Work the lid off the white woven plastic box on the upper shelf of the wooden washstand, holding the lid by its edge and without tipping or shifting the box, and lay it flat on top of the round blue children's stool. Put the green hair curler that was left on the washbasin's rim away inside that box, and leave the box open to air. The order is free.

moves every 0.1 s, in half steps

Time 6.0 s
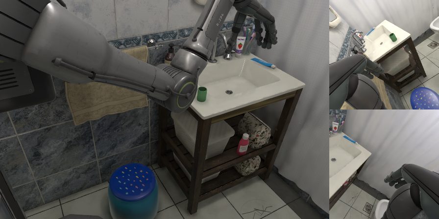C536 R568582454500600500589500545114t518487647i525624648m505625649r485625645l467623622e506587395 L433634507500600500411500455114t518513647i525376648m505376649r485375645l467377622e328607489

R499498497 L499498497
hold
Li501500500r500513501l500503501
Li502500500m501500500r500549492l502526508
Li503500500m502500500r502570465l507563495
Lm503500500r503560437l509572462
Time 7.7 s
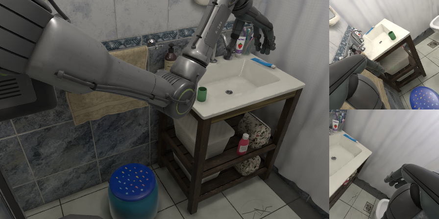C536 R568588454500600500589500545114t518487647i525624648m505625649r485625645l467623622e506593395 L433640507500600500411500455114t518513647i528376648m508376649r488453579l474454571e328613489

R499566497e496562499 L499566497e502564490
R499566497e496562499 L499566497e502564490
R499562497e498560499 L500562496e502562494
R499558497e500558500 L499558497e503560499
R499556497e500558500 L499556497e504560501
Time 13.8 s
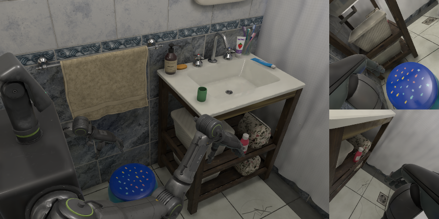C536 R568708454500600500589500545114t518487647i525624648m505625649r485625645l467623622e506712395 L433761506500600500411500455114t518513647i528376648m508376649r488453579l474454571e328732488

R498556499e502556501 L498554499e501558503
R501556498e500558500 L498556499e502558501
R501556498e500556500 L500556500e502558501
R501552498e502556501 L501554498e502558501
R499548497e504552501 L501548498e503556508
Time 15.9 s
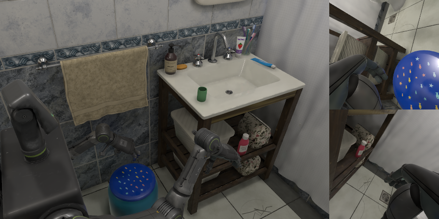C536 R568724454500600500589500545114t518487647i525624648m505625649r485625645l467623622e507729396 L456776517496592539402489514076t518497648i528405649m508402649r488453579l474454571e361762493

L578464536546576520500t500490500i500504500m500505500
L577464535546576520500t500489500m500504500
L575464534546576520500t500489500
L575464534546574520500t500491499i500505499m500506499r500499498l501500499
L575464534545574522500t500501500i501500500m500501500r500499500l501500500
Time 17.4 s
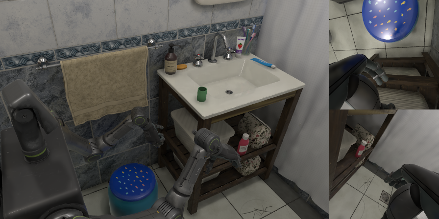C536 R568724454500600500589500545114t518487647i525624648m505625649r485625645l467623622e506729396 L504754541563544564506415553054t518480648i528409649m507408649r488452579l475454571e410754507

L577480539541566523500
L565486532534554518500
L549492524525540512500
L529496514516524509500
hold
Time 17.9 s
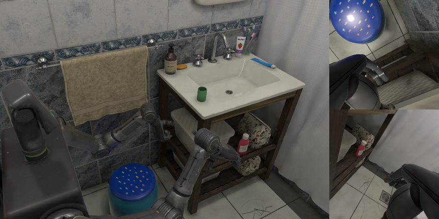C536 R568724454500600500589500545114t518487647i525624648m505625649r485625645l467623622e506729396 L516752547578541548531409527054t518480648i528409649m507408649r488452579l475454571e419750509

hold
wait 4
L499496497
L499494497
hold
hold
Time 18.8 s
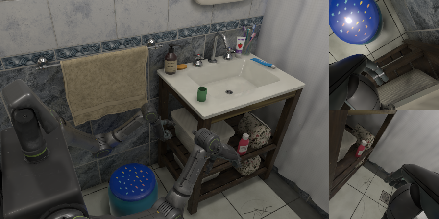C536 R568724454500600500589500545114t518487647i525624648m505625649r485625645l467623622e506729396 L517752547578541547533409525054t518480648i528409649m507408649r488452579l475454571e420749509

L499496497
hold
hold
L518496509499502502500
L535496520499502504500
L552496532496502505500
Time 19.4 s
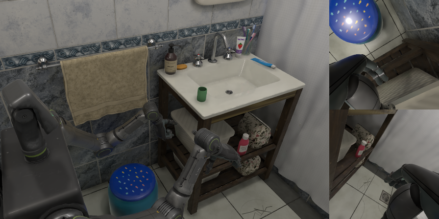C536 R568724454500600500589500545114t518487647i525624648m505625649r485625645l467623622e506729396 L520751549578542546534409525054t518480648i528409649m507408649r488452579l475454571e422748510

L558496534496502505500
L558496534495500507500
L556496531497500507500
L552496525498500506500
L544496520
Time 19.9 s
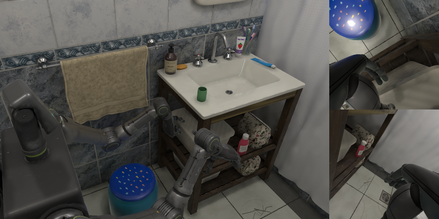C536 R568724454500600500589500545114t518487647i525624648m505625649r485625645l467623622e506729396 L531752555576547545538412528054t518480648i528409649m507408649r488452579l475454571e433740513

L533496515
L522496511
L513494505
hold
hold
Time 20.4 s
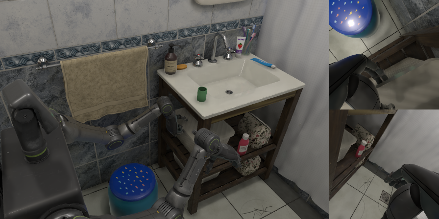C536 R568724454500600500589500545114t518487647i525624648m505625649r485625645l467623622e506729396 L535751557576547545538412528054t518480648i528409649m508408649r488452579l475454571e437737513

hold
L503498499
L504498500
hold
hold
Lm500501500
L500496500
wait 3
L499492497
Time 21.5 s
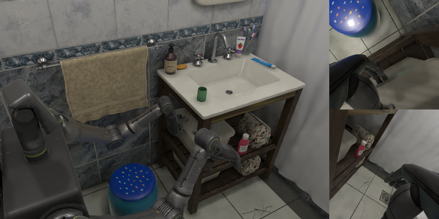C536 R568724454500600500589500545114t518487647i525624648m505625649r485625645l467623622e506729396 L535751558576547545538412528054t518480648i528409649m508408649r488452579l475454571e437737513

L499488497
L497482497
L497478497
L495474496501500498500
L493472495501500496500
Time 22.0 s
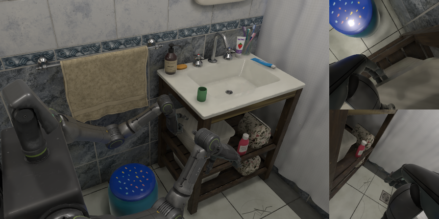C536 R568724454500600500589500545114t518487647i525624648m505625649r485625645l467623622e506729396 L535749557576547545538412528054t518480648i528409649m508408649r488452579l475454571e437736514

L493470497504500495500
L493468497504500495500
L495468496504500495500
L497472497502500494500
L499478497
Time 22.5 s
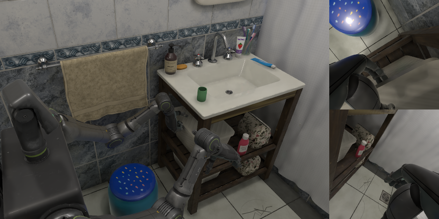C536 R568724454500600500589500545114t518487647i525624648m505625649r485625645l467623622e506729396 L534743557578543546535410526054t518480648i528409649m508408649r488452579l475454571e436736515

hold
hold
hold
hold
L497496497505500493500t500497500i500503500
L496496494510500487500t500493500i500507500
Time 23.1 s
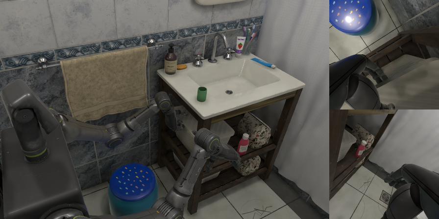C536 R568724454500600500589500545114t518487647i525624648m505625649r485625645l467623622e506729396 L534742557578542546533409526053t518480648i528409649m508408649r488452579l475454571e436736515

L496498494512500481500t500490500i500510500m500499500
L495498496513500479500t500489500i500499500m500499500
L497498497513500477500t500499500i500501500m500502500
L497498497513500477500t501490497i499506498m500508498r500500497l500500498
L499498497513500477500t503477492i498517496m499515496r500500496l500500497
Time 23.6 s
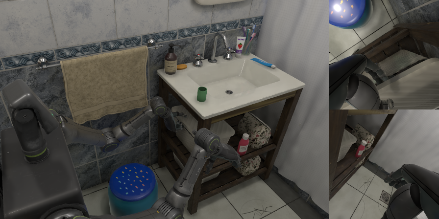C536 R568724454500600500589500545114t518487647i525624648m505625649r485625645l467623622e506729396 L534741557583529548522404519041t518470648i528413649m508409649r488452579l475454571e430742512

L501500498513500477500t504466487i498520495m499518495l501500497
L503502499513500477500t503475490r500500496l501499497
L503506499513500477500t502481493i499517496m500512497l501499497
L503508499513502477500t501487495i498519494m500511497r500500497l501499497
L503510499513500479500t501487496i498520494r500499497l500500497
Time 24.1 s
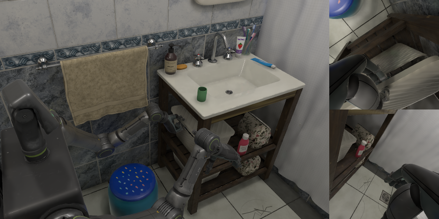C536 R568724454500600500589500545114t518487647i525624648m505625649r485625645l467623622e506729396 L535741557586510550506401509003t520447641i528426648m507427645r488452573l475453566e424748508

L503508499509500484500t501488496i498516495m500507498r500499497
Lt500492498i499512497m500503500r500499497l500500497
Lt499498500i499507499m500498502r500499497l500499497
Lt499502501i500504499m500496502r500499497
Lt499505502i500503499m500494502
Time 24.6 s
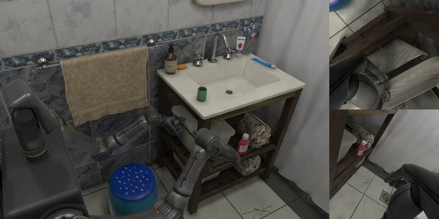C536 R568724454500600500589500545114t518487647i525624648m505625649r485625645l467623622e506729396 L535742557586502551499400506005t519452644i528428648m507428647r489451568l474452561e421751506

Lt499504502i500503500m500499501r499499498l500499499
Lt500499501r499499500l500499500
Lt501486496i499508498m500508498r499499502l500500502
Lt503473488i498514494m500513494
Lt504471486i497517493m500514494r500499500l501500500
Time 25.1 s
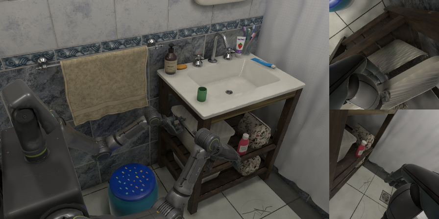C536 R568724454500600500589500545114t518487647i525624648m505625649r485625645l467623622e506729396 L535742557586502551499400506001t519450645i528431648m507431646r488450569l474451562e421751506

Lt504472486i497519493m499512495
L496498499504500495500r500499498
L496498499506500490500m499512495l500499499
L495498496512500481500t504471486i496518493
L495496496517500474500t504471485r500500499
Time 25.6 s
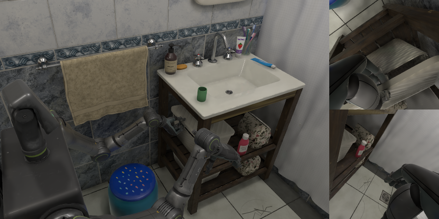C536 R568724454500600500589500545114t518487647i525624648m505625649r485625645l467623622e506729396 L535742557586496551494400503000t519451645i529433648m507432646r488449567l474450561e419753504

L493492495518500471500
L493488495520500467500
L493482495519500469500
L495482496516500472500
L497482497513500479500
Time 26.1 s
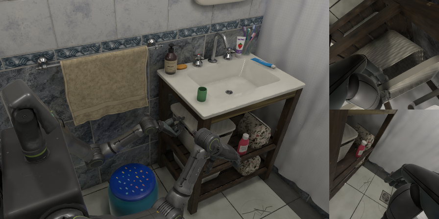C536 R568724454500600500589500545114t518487647i525624648m505625649r485625645l467623622e506729396 L534740556583474549475404491000t519451645i529434648m507432646r488449567l474450561e412758498

L499484497
hold
hold
L499496497501500496500
L499496497
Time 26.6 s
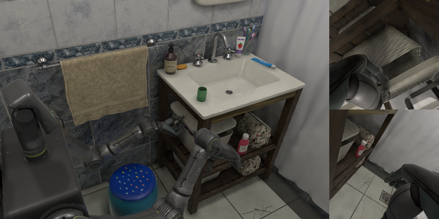C536 R568724454500600500589500545114t518487647i525624648m505625649r485625645l467623622e506729396 L534738556582468548470405488000t519451645i529434648m507432646r488449567l474450561e411759497

hold
hold
L494496493501500503500
L484496487502500505500
L465496475503502510500
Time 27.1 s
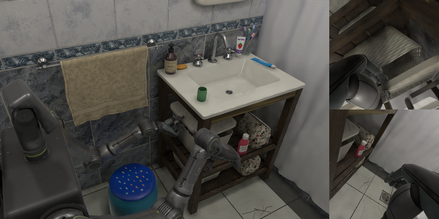C536 R568724454500600500589500545114t518487647i525624648m505625649r485625645l467623622e506729396 L533738555582469548471405488000t519451645i529434648m507432646r488449567l474450561e411759497

L443496464504502512500
L418498452504502512500
L397500444504502510500
L380502439
L373504436504502501500
